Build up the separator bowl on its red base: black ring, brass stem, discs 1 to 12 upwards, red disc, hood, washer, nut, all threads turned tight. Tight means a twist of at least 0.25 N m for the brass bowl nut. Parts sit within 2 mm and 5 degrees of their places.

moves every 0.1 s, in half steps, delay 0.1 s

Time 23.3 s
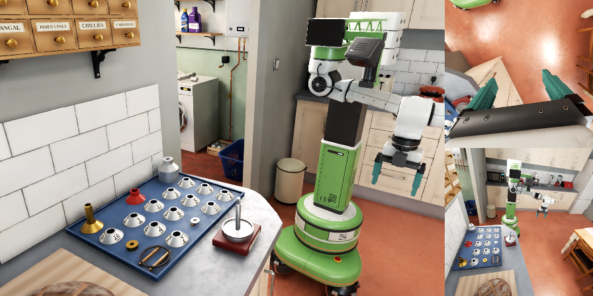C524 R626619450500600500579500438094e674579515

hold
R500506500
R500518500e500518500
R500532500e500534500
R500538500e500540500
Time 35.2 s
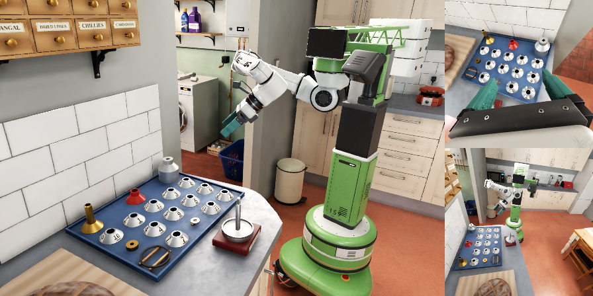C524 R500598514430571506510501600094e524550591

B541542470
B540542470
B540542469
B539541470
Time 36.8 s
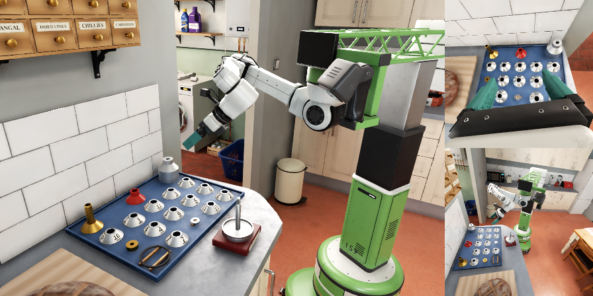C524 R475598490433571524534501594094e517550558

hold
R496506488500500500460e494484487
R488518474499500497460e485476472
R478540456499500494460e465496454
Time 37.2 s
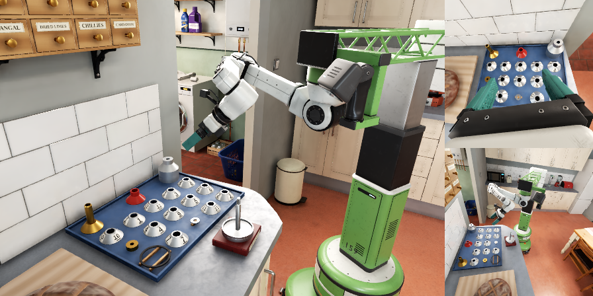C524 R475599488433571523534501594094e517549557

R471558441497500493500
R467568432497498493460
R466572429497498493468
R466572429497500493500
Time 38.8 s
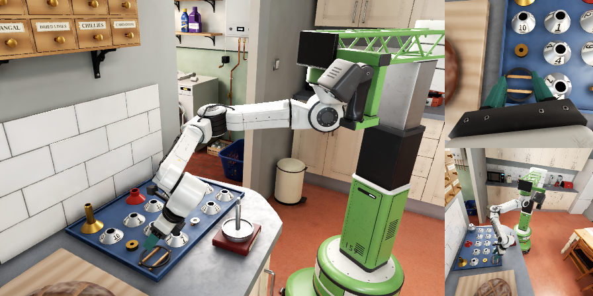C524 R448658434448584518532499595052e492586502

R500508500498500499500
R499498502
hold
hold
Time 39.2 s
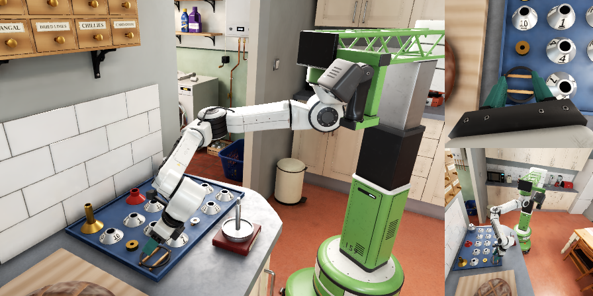C524 R448659434449584518532500595052e492587502

hold
hold
R499498502
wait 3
R501512498
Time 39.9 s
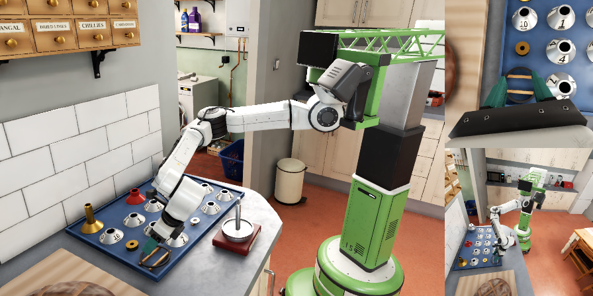C524 R448659434449584517532500595052e492587502

R501526498
R501532498
R500532500
R500526500
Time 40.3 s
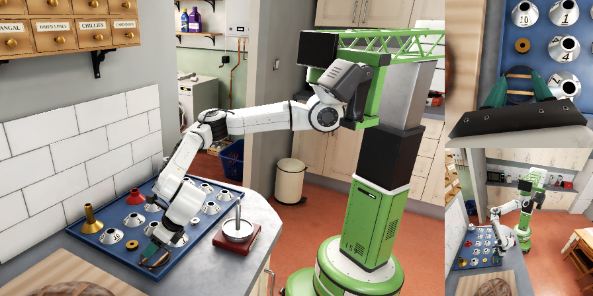C524 R448664434449584517532500595052e492590501

R500520500
R501510498
hold
hold
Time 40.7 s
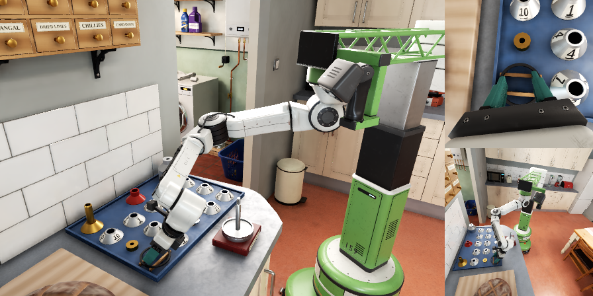C524 R448668434449584518532500595052e493592500

hold
R500500500500500500511
hold
hold
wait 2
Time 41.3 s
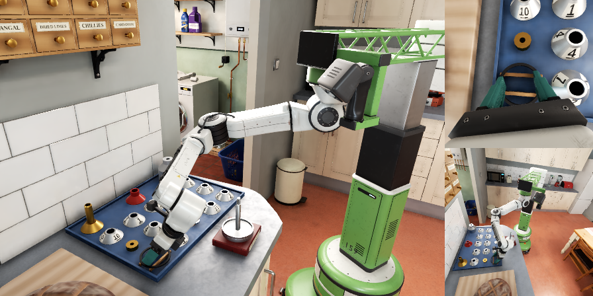C524 R448668433449584517532500595059e493592500

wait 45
R502488501
R502468501
R511444505
R528426513
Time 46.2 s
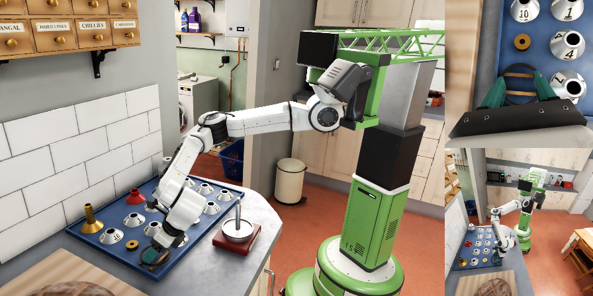C524 R448664433449584517532500595059e492588502

R550422522
R571432530
R582442535
R584444536
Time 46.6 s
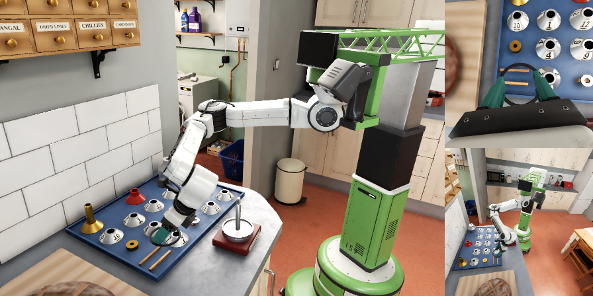C524 R460649438448584517532500595059e492580510

R584444536
R584444536
R585446537e506428513
R588448536e508400505
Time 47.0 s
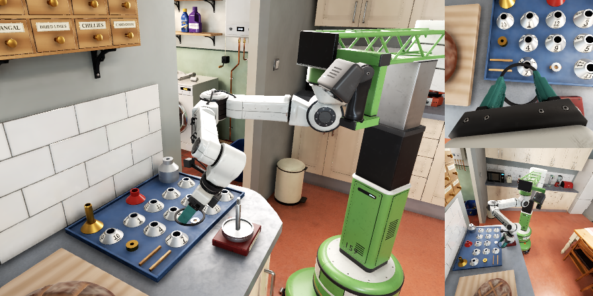C524 R476638445448584517532500595059e493574516

R590456537e513402499
R592466541e514424497
R593482539e508460491
R593504539e499494487
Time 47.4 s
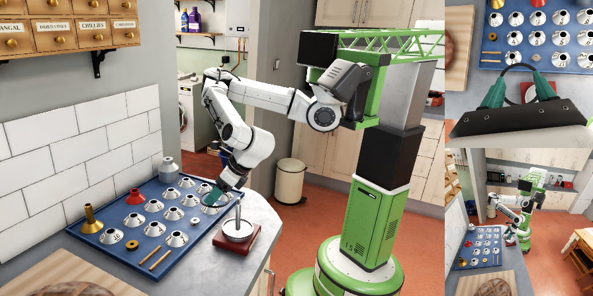C524 R495629453448584517532500595059e495555516

R575530531e494506475
R545554519e494506461
R521564508e492520464
R508558503
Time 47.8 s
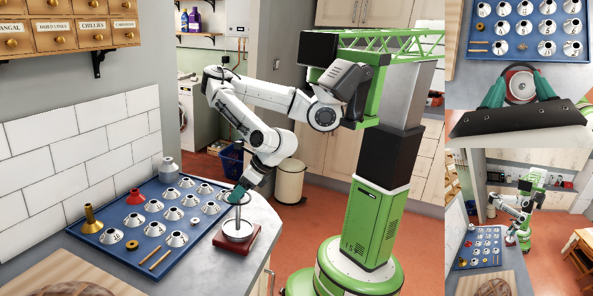C524 R510634460448584517532500595059e494555511

R503540499
R501518498
hold
hold
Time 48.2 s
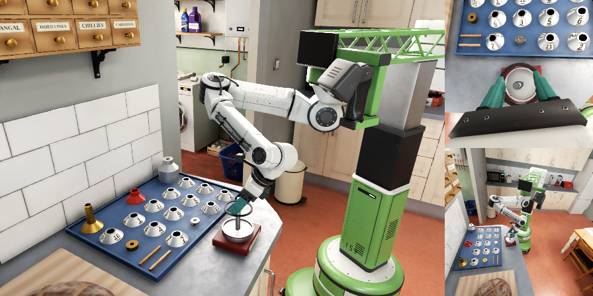C524 R511643460449584518532500595059e493560508

hold
R499516497
R500536496
R500552496
R499560497
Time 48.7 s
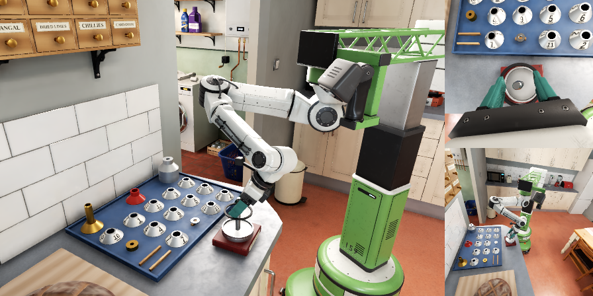C524 R511647459449584518532500595059e492563507

R500556500
R500544500
R500524500
hold
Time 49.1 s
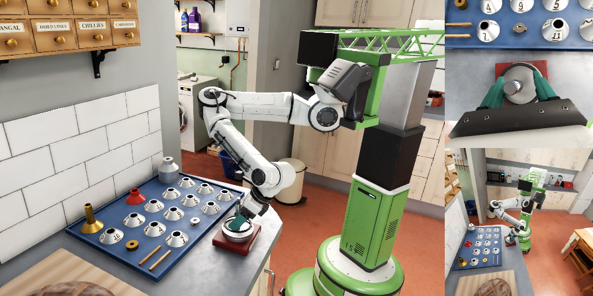C524 R510658459449584518532500595059e491572504

hold
hold
R502502501
R502506501
R502508501
